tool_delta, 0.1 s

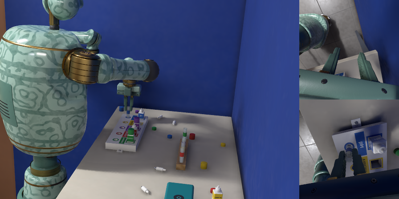R -70 656 1847, -1 100 0, 99 1 -14, 15. L -269 555 2000, 0 100 1, 64 0 77, 40. Base. Camera 731, 2 31 95, 100 -5 0

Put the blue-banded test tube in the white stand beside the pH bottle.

R500500501500500500529 L500500500 B500500500
